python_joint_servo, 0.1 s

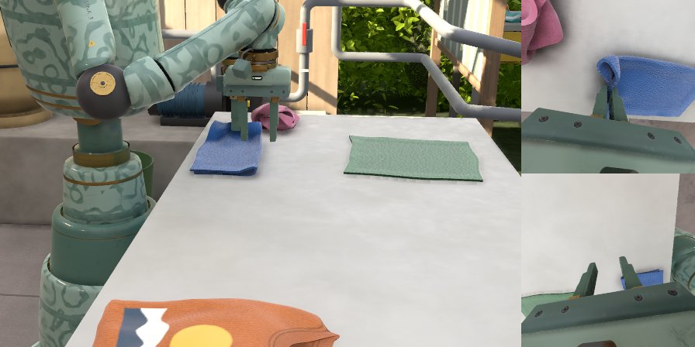R joints 18 28 -18 117 144 160 51, 377 -259 922, 1 -1 -100, -100 2 -1, 41. L joints 55 34 -94 116 76 -89 -69, 296 86 843, -1 -13 -99, -2 -99 13, 6. Torso joints 406. Base. Camera 482 -1471 1269, -8 94 -33, 100 8 0
right.servo_j([0.308, 0.492, -0.317, 2.038, 2.514, 2.788, 0.896])
right.gripper.move(0.041)
left.servo_j([0.954, 0.597, -1.645, 2.025, 1.321, -1.550, -1.204])
left.gripper.move(0.006)
torso.move(0.406)
base.move(0.000, 0.000, 0.000)

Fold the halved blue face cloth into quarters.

left.servo_j([1.000, 0.571, -1.640, 2.062, 1.386, -1.609, -1.139])
